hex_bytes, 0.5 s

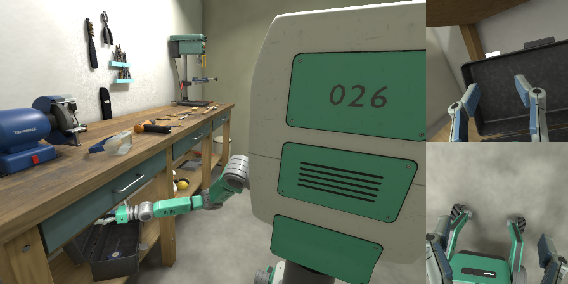R 546 759 910, 0 100 0, 90 0 -44, 116. L -529 657 823, -97 1 -23, -23 1 97, 56. Base. Camera 958, 1 31 95, 100 -3 0

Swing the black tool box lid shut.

8008008008008008000008AD7DC84B80F90A7FE851800800800
